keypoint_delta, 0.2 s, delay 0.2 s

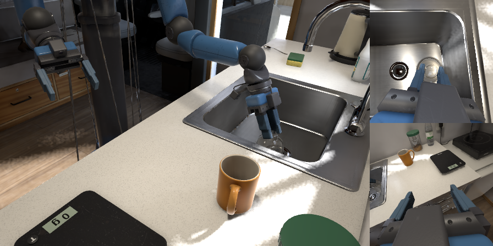R -253 315 629, 54 50 -68, -78 0 -62, 94. L 273 478 707, 33 87 -38, -76 0 -65, 34. Camera 1383, 2 54 84, 100 -4 0

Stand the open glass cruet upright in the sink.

R500500500 L500507501509501507491501491
